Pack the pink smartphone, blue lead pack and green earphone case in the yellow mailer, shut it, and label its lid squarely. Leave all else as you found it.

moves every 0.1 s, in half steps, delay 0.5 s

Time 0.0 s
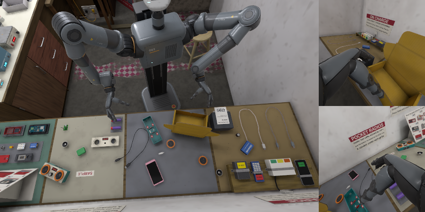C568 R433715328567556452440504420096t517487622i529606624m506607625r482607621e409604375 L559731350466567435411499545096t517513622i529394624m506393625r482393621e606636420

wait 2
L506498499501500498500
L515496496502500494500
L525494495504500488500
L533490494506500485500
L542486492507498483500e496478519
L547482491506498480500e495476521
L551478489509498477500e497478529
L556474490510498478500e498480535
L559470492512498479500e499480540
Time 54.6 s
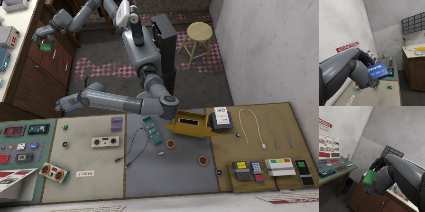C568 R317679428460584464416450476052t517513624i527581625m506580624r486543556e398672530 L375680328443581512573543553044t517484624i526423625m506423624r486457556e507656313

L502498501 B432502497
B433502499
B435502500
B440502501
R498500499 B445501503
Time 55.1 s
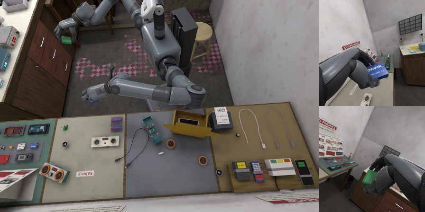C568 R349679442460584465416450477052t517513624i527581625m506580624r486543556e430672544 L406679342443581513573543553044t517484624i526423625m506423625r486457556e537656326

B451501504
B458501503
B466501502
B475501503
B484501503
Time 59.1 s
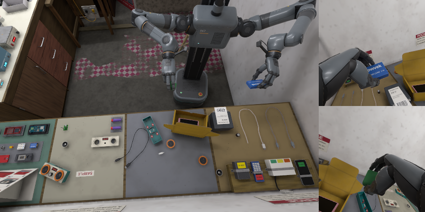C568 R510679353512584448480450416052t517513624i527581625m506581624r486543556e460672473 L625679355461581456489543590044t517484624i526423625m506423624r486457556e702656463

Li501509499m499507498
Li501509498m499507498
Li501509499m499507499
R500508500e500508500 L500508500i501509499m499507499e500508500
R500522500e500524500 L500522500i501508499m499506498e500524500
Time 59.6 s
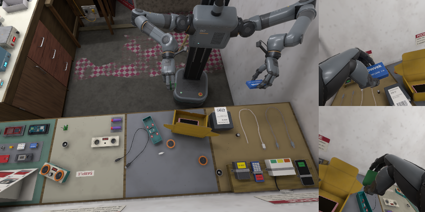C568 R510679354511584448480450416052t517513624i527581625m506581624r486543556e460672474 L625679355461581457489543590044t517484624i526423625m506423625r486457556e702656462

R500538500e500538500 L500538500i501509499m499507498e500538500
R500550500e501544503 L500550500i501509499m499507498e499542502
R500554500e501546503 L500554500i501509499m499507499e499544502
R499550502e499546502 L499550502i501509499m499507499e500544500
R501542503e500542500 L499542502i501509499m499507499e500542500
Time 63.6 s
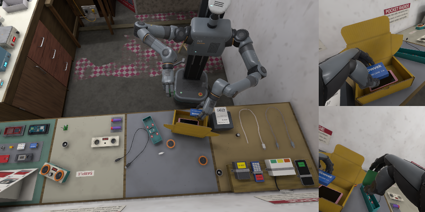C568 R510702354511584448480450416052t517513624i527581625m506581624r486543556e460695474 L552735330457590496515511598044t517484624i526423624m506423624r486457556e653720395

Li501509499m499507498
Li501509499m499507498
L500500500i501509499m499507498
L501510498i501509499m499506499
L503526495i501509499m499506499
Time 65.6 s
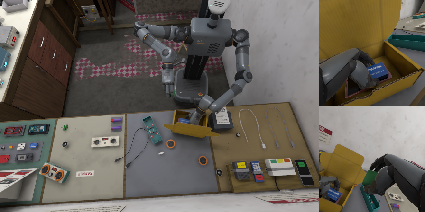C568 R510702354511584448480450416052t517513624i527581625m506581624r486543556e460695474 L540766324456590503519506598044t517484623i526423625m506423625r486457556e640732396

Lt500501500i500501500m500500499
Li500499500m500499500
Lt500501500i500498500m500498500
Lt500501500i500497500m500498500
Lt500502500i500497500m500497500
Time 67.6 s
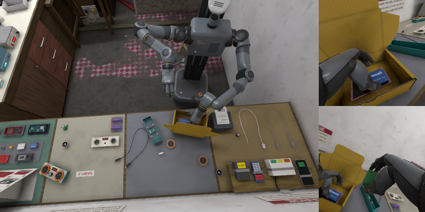C568 R510702353511584448480450416052t517513624i527581625m506581624r486543556e460696473 L540754324456590503519506598065t516494624i527413625m506413625r487460566e640726395

R566556450516496487500 L608482530493490503500
R563556451516496487500 L605484531492492502500
R563556451516496487500 L603484530493492500500
R563556451516496487500 L603484530494490501500e593498552
R563556451516496487500 L605484531493490503500e586496559
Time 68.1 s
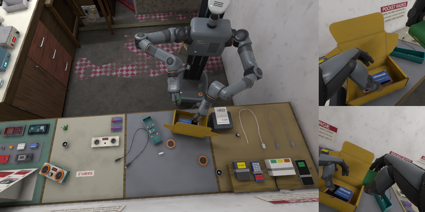C568 R521712345520588457479461410052t517513624i527581625m506581624r486543556e462706455 L551736332455589498515510598065t516494624i527413625m506413625r487460566e654721395

R562554453515496486500e549522444 L608484530492490502500
R557550456513496487500e546514451 L606484529492490502500
R543538466511498491500 L606482529493490503500
R528526478506498495500 L606484529494490501500
R513512487502498497500 L602482529493490500500
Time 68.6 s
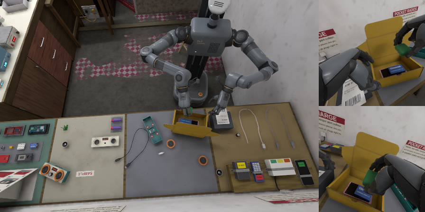C568 R540728332532591474479480404052t517513624i527581625m506581624r486543556e472717435 L580731341455588487506518598065t516494624i527413625m506413625r487460566e680721407

L593484527493492500500
L576488523494494501500
R499498502 L550492515497496501500
L528496509499496502500
L512498504500498500500
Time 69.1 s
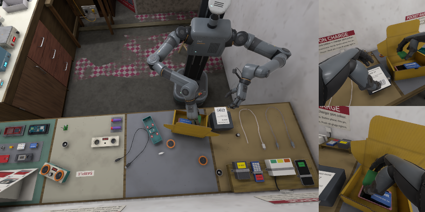C568 R554741322541590486481494402052t517513624i527581625m506581624r486543556e484721423 L608726349455586475496525597065t516494624i527413625m506413625r487460566e702713430

L503500499
hold
hold
R500508500
R497520498
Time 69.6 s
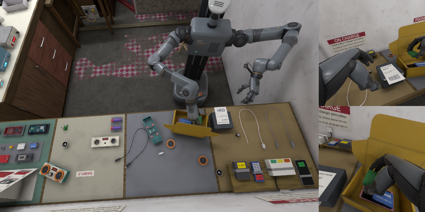C568 R555741322542590487481494402052t517513624i527581625m506581624r486543556e484721423 L625723355456584468490530595065t516494624i527413625m506413625r487460566e706687457

R499538494
R500550493
R501558496
R498558499
R499556502
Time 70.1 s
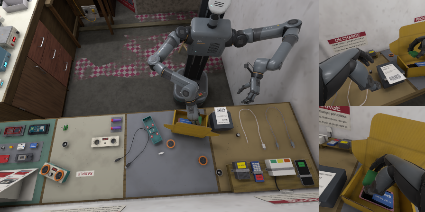C568 R555742322542590486481494402052t517513624i527581625m506581624r486543556e484721423 L626723355457584469490530595065t516494624i527413625m506413625r487460566e705686457

R500548500
R500538500
R500528500e501508503
R500520500e499502502
R500514500
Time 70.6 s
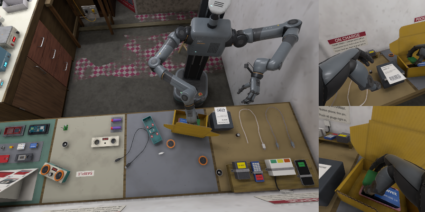C568 R554756321542590487481494402052t517513624i527581625m506581624r486543556e485728424 L626723354457584469490530595065t516494624i527413625m506413625r487460566e705686457

R500508500
hold
R499500502
hold
Rt502513499i500494500m499494500
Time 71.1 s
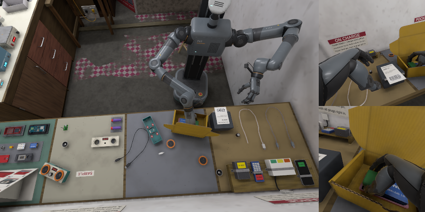C568 R554765321542590487481494402052t517513624i527581625m506581624r486543556e485732425 L626723355457584469490530595065t516494624i527413625m506413625r487460566e705686457

Rt500504500i500498500m500498500
Rt500499500i500501500m500501500
Rt500499500i500501500
Rt500498500i500502500m500502500
Rt500498500i500502500m500502500
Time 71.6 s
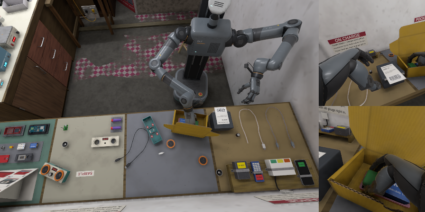C568 R554767321542590487481494402052t517513624i527581625m506581624r486543556e485732425 L626723355457584469490530595065t516494624i527413625m506413625r487460566e705686457

Rt500494500i501505500m500506500r500499502
Rt500493500i501506500m500507500r500498506
R500500500r500498507
Rr500498507
R500498500t500499500i500501500r500499505
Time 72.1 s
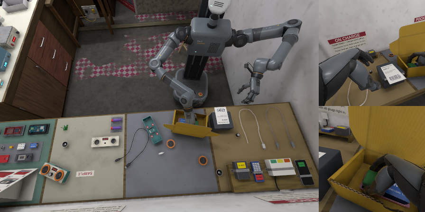C568 R554767321542590486481494402056t517510624i527583625m506582624r486543556e485732425 L626723355457584469490530595065t516494624i527413625m506413625r487460566e705686457

R500490500
R500476500r500500502
R500460500
R502446501
R501430503
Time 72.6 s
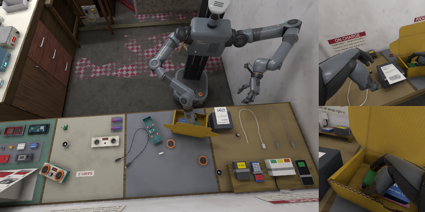C568 R554767321542590486481494402069t517503624i527589625m506590624r487541563e485732425 L626723355457584469490530595065t516494624i527413625m506413625r487460566e705686457

R501418506
R501424516
R499434526499502504500e487464505
R484446530497502515500
R466460528497502525500
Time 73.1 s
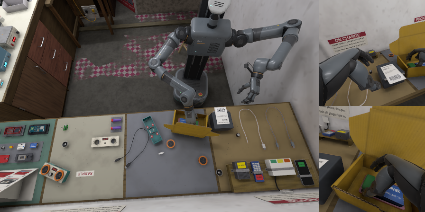C568 R554759321542590486481494402070t517503624i527590625m506590624r487540566e485729424 L626723355457584469490530595065t516494624i527413625m506413625r487460566e705686457

R458472522497504529500
R459478518494504530500
R468484512496502524500
R477492509499502516500
R489496505499500509500
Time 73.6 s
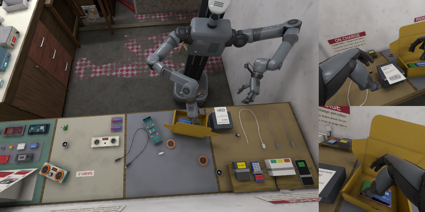C568 R553740325537592485481492402070t517503624i527590625m506590624r487540566e482720425 L626723355457584469490530595065t516494624i527413625m506413625r487460566e705686457

hold
hold
hold
Lt500502500i500497500m500499500r500500501
Lt500507501i501492501m500494501r500502513
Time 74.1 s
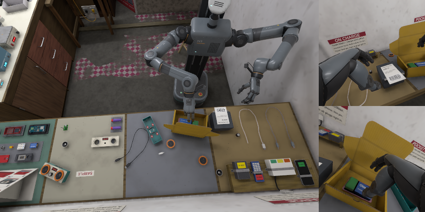C568 R543734329515597480481483403070t517503624i527590625m506590624r487540566e479714427 L626723355457584469490530595065t516494624i527413625m506413625r487460566e705686457

Lt500514500i501485500m500487501r500489538
Lt501516499i501485499m500483500r497454553
Lt501512498m500486499r495436541
Li500496498r495444517
Lr498475501
Lr499488498
hold
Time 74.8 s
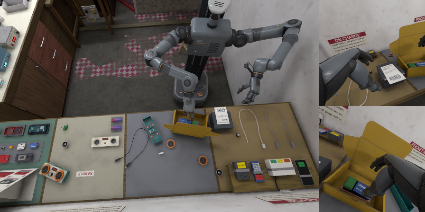C568 R542734329514597480481483403070t517503624i527590625m506590624r487540566e479714427 L626723355457584469490530595079t516501624i528404626m506407626r487462581e705686457

Rt500499500i500503500m500501500r500500501
Rt500494500i501508501m500506501r500498513
Rt500488499i501512500m500512501r500511539
Rt500486498i501510499m500515500r497546553
Ri501508498m500512499r495564541
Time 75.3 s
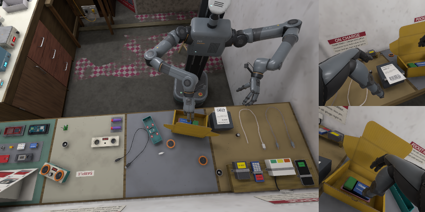C568 R542734329514597480481483403070t517503624i527590625m506590624r487540566e479714427 L626723355457584469490530595096t517512622i529398625m506393625r482398622e705686457

Rr495556517
Rr498525501
Rr499511498
hold
hold
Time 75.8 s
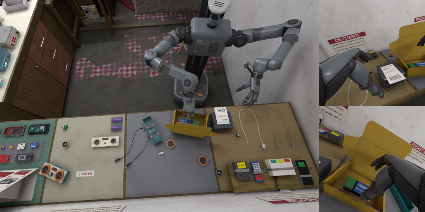C568 R542734329514597480481483403092t516492623i529601625m506601626r487549605e479714427 L626723355457584469490530595096t517513622i529398625m506393625r482393621e705686457

hold
R499488502t500511502i500496501m500495500r500495500 L489504495499502502500t500488502i500503500m500505500r500505500
R501472503t500517502i499490501m500489500r501490500 L479508485499502504500t500483502i499508500m500510500r501511500
R501446506499500502500t500517501i499489501m500488500r501489500 L469516474500502507500t500483502i499510500m500512500r501512500
R502424508t500512500i499488500m500488500r501489500 L457520468498506506500t500488500m500512500r501512500
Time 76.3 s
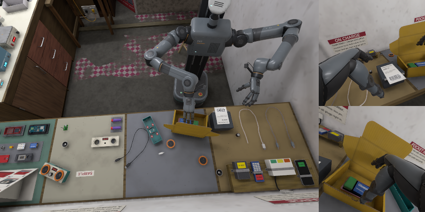C568 R542734329514597480481483403096t516488622i529606623m506607624r482605622e479714427 L626723355457584469490530595096t517513622i529398625m506393625r482393621e705686457

R501406513499500502500t500510500i499488500m500488500r501489500e509452494 L445522467498506506500t500488500i499506499m500512500r501512500
R500398514498500503500t500513500i499488500m500488500r501489500 L442522468498506506500t500488500i499509500m500512500r501512500
R500394514t500516500i499488500m500488500r501489500 L445524467500506507500t500486500i499510500m500512500r501512500
R503396509501500503500i499488500m500488500r501489500 L449524465499506509500t500489500i499510500m500512500r501512500
R501402498499502504500t500502500i499488500m500488500r501488500 L449522465499506509500t500491500i499510500m500512500r501512500
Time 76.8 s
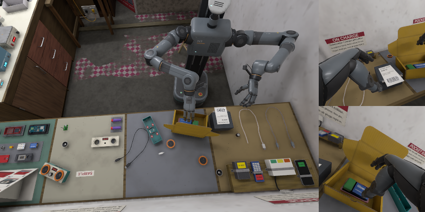C568 R542728330514597479481482403078t516502624i528597625m506598624r483597621e479712427 L622725351454583469490530595077t517498624i528407626m506402625r483402621e709703448

R497412486t500501500i500495500m500493500r501489500 L449522465497506508500t500492500i499512500m500512500r501512500
R494438469498500503500t500502500i500495500m500495500r500494500 L448524467497504508500t499492500i499513500m500512500r501512500
R493464454497500505500t500501500i500499500m500501500r500497500 L448524467499504509500t500499499i500504499m500501499r501506500
R491492443t501506499i500495499m500498500e531484483 L449524465500506507500t500493498i500506498m500503499r500505500
R492512441496500502500t500501500i500499500m500499500e527494482 L449522465498506506500t500498500i500504500m500503500
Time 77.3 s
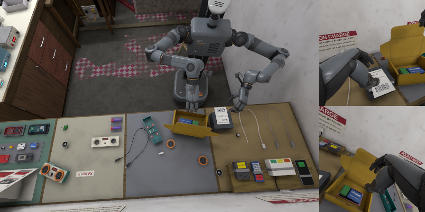C568 R542701333512597478481481404042t516521624i526579625m506580625r484581621e483700425 L607732342446579471494530595044t517480624i527419625m506420625r484420621e702721430

R491522443t501506499i500496500m500497500 L449522465497506508500t500497499i500505499m500503500
R491526443496502502500t500499500i500501500 L448522467499506509500t501494498i500506499m500503499
R491528443 L449524465499504509500t500501500i500501500m500501500
R493526447 L452522467500504507500t500496500i500502500m500501500
R493522457499500502500 L462516474498504506500t499504502i500498501m500500501
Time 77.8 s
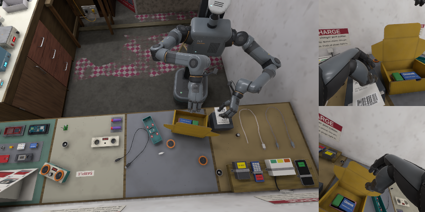C568 R541686324508597477482479404032t517523624i526571625m506573625r485571621e492692420 L593738332439575474497531595024t517472623i525432624m506431624r486434621e691730418

R496514471 L475510483t500499500i500501500m500501500
R497506486497500501500 L487504494499502502500t500503501i500498501
R499500497 L496500499
hold
hold
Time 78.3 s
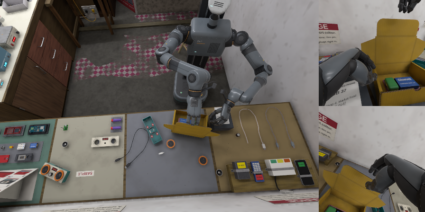C568 R539693308507597475481477405029t517524623i526570624m506570625r485571621e501694415 L579744322433570477500531595015t517468623i525438624m506436624r486436621e679737410

R500506500502500501500t500502500i500498500m500497500r500496500 L503506499
R500514500t500504500i500496500m500495500r501494500 L503512499
R502520501503500499500m500495500 L504516501
R500522500504500498500t500504500i500496500m500495500r501494500 L504518501
R500524500506500499500t500503500i500496500m500495500r501494500 L504518498
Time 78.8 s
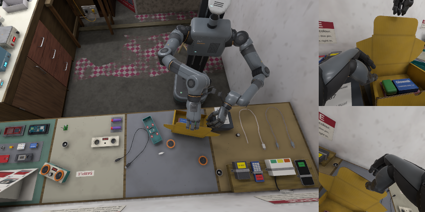C568 R538695304506596474481476405029t517524623i526570624m506570625r485571621e503694413 L575746319431569477501532595017t517470624i525437625m506436624r486436621e676738408

R500524500t500503500i500496500m500495500r501494500 L504514498
R500520500503500499500t500503500i500496500m500495500r501494500 L503512499
R498516499503500499500t500503500i500496500m500495500r501494500 Lt497502500
R499510497503500499500t500504500i500496500m500495500r501494499
Rt500504500i500496500m500495500r501494499 Lt496503500
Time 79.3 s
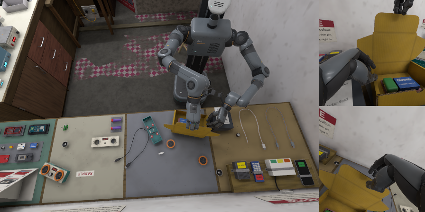C568 R538699304506597476481478404021t517528623i525566624m506565625r486564621e503696413 L576749319431569477501532595017t517470624i525437625m506436624r486436621e677739409

Rt500504500i500496500m500495500 L499508497500498500500t495503500
Rt500504500i500496500m500495500 Lt494504500
R500502500494500501500t500504500i500496500r500501500 Lt494504501
R500502500486500503500t500499500i500495500m500499500 L502510497
R500504500475500505500t500501500i500497500m500498499r500499500e459516518
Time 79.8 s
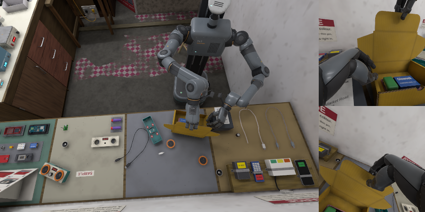C568 R538704304506598479481481404010t517532623i525560624m506557625r487555621e503698413 L576750320431569477501532595015t520468623i525437625m506436624r486436621e677739410

R500504500468500507500t501511497i500496498m500495498r500498499 L502510497501500498500t494505501
R499506502465500508500t502522491i499491495m500493496r500497499
R498508499464500507500t503529487i499487493m500491495r500496498
R498508492464500507500 L502512497
R495512482464500507500t503526489i499486494m500490495 Lt494506500
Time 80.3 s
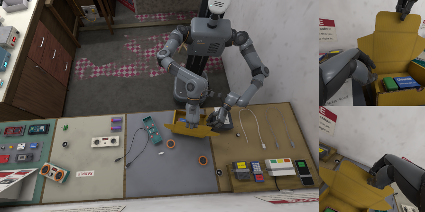C568 R538704304505597475482476405001t517535624i524554625m506553625r487553621e500699414 L576750320431568477500533595015t518469623i525437625m506436624r486436621e677739410

R493518468464500507500r500495498
R491526457467502506500i499485493 Lt493507500
R492542455478502504500e512538494 Lt493507501
R492556458487500501500e513532492
R492568465493500500500t503524490i499484493m500488494r501493497 Lt494508501
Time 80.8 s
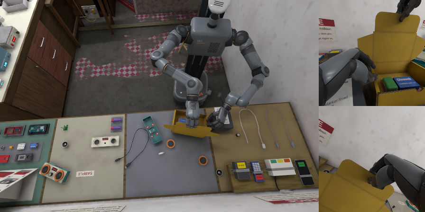C568 R538704303500584445484446418000t517538623i524554624m506552625r487553621e490707418 L576750320431568477500532595015t518468624i525437625m506436624r486436621e677739410

R495574472497500501500
R497570483497502501500 Lt494508501
R498562492t504525488i499488494r500496498 Lt494508501
R499552494498500499500 Lt494509501
R499544497498500499500t505528487i499490495
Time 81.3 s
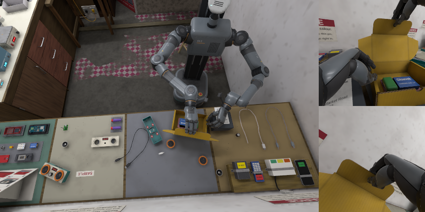C568 R536709295496567426487426434000t517540623i524554624m506553626r487554621e491716418 L576750320431568477500533595015t517468623i525437625m506436624r486436621e677739409

R501530503
R503510507
R505484518e484484509 Lt494509501
R509464533e476470510
R514462553507500497500
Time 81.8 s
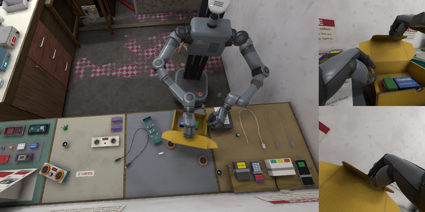C568 R536723291495564423488423437000t516537624i524551623m506553625r487552620e492725418 L576749320430568477500532595016t517469623i525437625m506436624r486436621e677739410

R517468570507500497500
R518478583508500496500
R519488586509500497500i499490496m500488494r500497499e463486533
R517506585e465488534
R517522582507500497500
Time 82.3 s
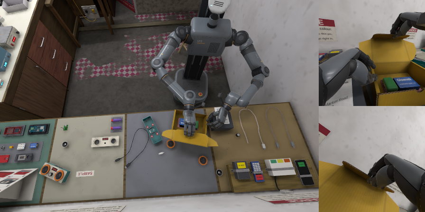C568 R537719296495563422489422438000t516537623i524551623m506553625r487552620e489724420 L576749319430568477500532595017t517470623i525437625m506436624r486436621e677739410

R515532573507502497500
R511536561
R507532539507500497500 Lt494510502
R501522516507500497500
R495508489508502498500
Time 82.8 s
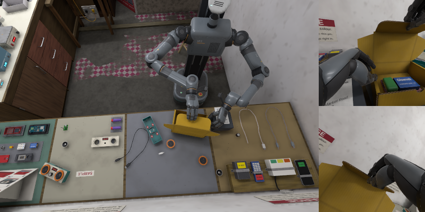C568 R541712319496565424488424436000t516537623i524552623m506553625r487552620e479720428 L576749320430568477500533595017t517470623i525437625m506436624r486436621e677739410

R491496467508502498500 Lt494510501
R487486445508500496500e514480480
R485480434508500496500
R486484442
R491490460506502499500
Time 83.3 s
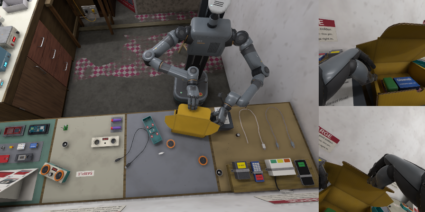C568 R544717334496566425488425435000t516537623i524551623m506553625r487552620e474722434 L576749320430568477500533595017t517470624i525437625m506436624r486436621e677739410

R493496478t506528487i499491496 Lt495510500
hold
hold
R498504496501500498500
hold
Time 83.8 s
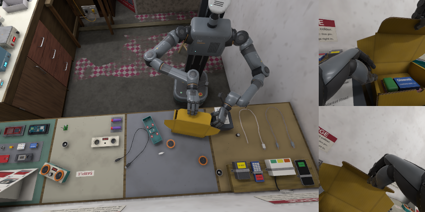C568 R542712323497569428487428432000t516537623i524551623m506552625r487552620e478718429 L576749319430568477500533595017t517470624i525437625m506436624r486436621e677739410

hold
Rt504522491i500494497m500491495r500498499 Lt494512500i500496499m500497500r500497500
Rt501508498i500498499m500497499r500499500 Lt494519500i501491500m500491501r499491500
R499504494t500499500i500501500m500501500r500501500 Lt494521500i501491500r499491500
Rt500499500i500501500m500501500r500502500 Lt494522500m500493500
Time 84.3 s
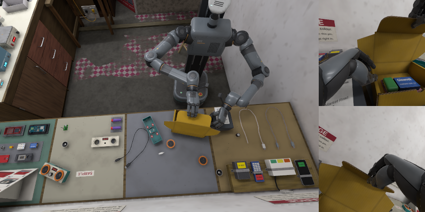C568 R542711321497570429487429431000t517537623i524551623m506552625r487552620e479718428 L576749319431568477500532595017t517471623i525437625m506436624r486436621e677739410

Rt500499499i500502500m500502500r500502500 Lt494522500
Rt500499499i500503500m500503500r500503500 Lt494522500
Rt500495499i501507500m500508500r499507500
Rt500489500i501513501m500512500r499511500 Lt493520500
Rt500486501i502518502m500517500r499516501 Lt493518500
Rt500490500i501513501
